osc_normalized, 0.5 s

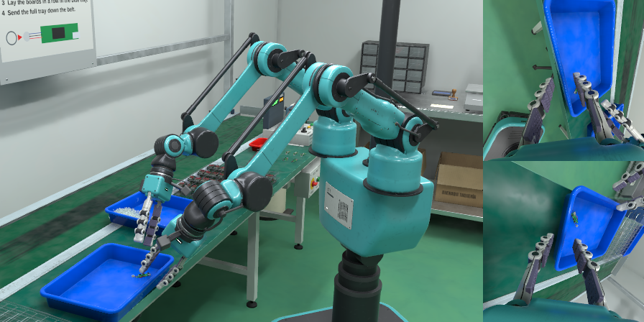R 754 115 71, 38 43 -82, 55 61 57, 42. L 766 309 69, 43 -38 -82, 61 -55 57, 42. Camera 986 1463 726, -33 -89 -31, -94 34 2

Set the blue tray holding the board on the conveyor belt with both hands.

[0.056, 0.065, -0.120, 0.000, 0.000, 0.000, 0.60, 0.061, -0.053, -0.116, 0.000, 0.000, 0.000, 0.53]
